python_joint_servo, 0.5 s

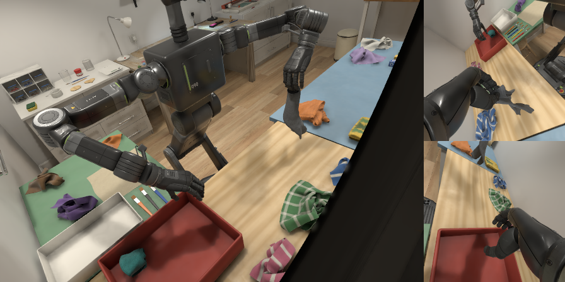R joints 34 93 -46 113 118 -48 -52, 354 -360 993, 3 4 -100, 53 85 5, 59, tips 15 10 124, 21 84 125, 4 84 125, -13 85 122, -27 87 110. L joints 98 58 -82 108 119 -76 -39, 386 183 1134, 0 7 -100, 0 100 7, 0, tips 17 -42 121, 20 -58 124, 4 -56 124, -13 -54 122, -28 -56 109. Torso joints 358. Base. Camera 843 -561 1619, -63 44 -64, 68 72 -17
right.servo_j([0.598, 1.621, -0.811, 1.965, 2.066, -0.834, -0.908])
right.gripper.move(0.059)
right.move_thumb(0.015, 0.010, 0.124)
right.move_index(0.021, 0.084, 0.125)
right.move_middle(0.004, 0.084, 0.125)
right.move_ring(-0.013, 0.085, 0.122)
right.move_little(-0.027, 0.087, 0.110)
left.servo_j([1.714, 1.021, -1.437, 1.887, 2.081, -1.328, -0.687])
left.gripper.move(0.000)
left.move_thumb(0.017, -0.042, 0.121)
left.move_index(0.020, -0.058, 0.124)
left.move_middle(0.004, -0.056, 0.124)
left.move_ring(-0.013, -0.054, 0.122)
left.move_little(-0.028, -0.056, 0.109)
torso.move(0.358)
base.move(0.000, 0.000, 0.000)

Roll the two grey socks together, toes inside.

left.move_thumb(0.016, -0.047, 0.120)
left.move_index(0.020, -0.053, 0.123)
